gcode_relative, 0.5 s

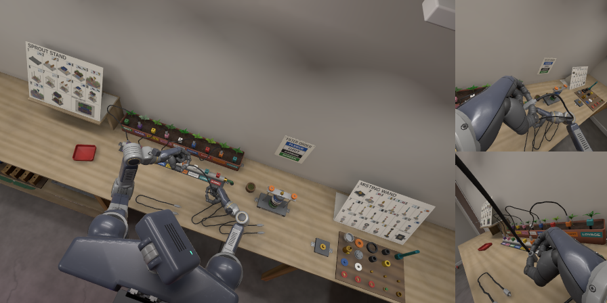R 462 -33 149, -10 90 -43, 93 24 27, 1, tips 18 34 106, 19 56 108, 6 44 69, -10 40 61, -21 40 55. L 435 58 434, -14 -79 -60, -98 17 0, 1, tips 19 -35 106, 19 -57 107, 7 -45 63, -10 -44 56, -22 -42 51. Base. Camera -73 -116 1471, 53 3 -85, 29 -94 15

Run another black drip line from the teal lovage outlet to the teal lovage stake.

T1 G91 G1 X-0.3 Y-5.3 Z71.2 A-0.4 B4.0 C0.9 S0.0
T1 M100 (middle) 0.1 0.1 -3.8
T1 M100 (ring) 0.1 0.0 -2.5
T1 M100 (little) -1.1 1.4 -2.7
T2 G91 G1 X-1.0 Y-1.7 Z-64.9 A-8.8 B-3.6 C7.2 S0.0
